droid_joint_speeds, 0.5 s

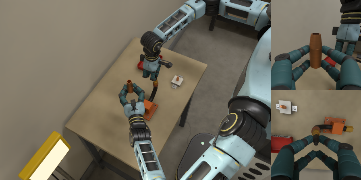R joints 86 15 -97 84 -93 81 153, 475 -5 982, -1 0 -100, -11 99 0, 7, tips 19 -11 131, 19 12 131, -19 7 129, -19 -5 128. L joints 30 70 -65 112 -138 -23 -74, 499 141 1047, 64 -77 0, -77 -64 0, 19, tips 19 17 130, 19 -18 131, -19 -18 131, -19 17 130. Torso joints 785. Base. Camera 162 584 1904, 31 -44 -84, -86 -50 -6

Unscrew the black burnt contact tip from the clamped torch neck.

[0.01, -0.06, -0.01, 0.02, -0.01, -0.01, -1.48, 1.00, 0.000, 0.000, 0.000, 0.000, -0.002, -0.002, 0.000, -0.003, -0.002, 0.000, 0.002, -0.002, 0.00, 0.00, 0.00, 0.00, 0.00, 0.00, 0.00, 0.96, 0.000, 0.000, 0.000, 0.000, 0.000, 0.000, 0.000, 0.000, 0.000, 0.000, 0.000, 0.000, 0.000, 0.000, 0.000, 0.000]
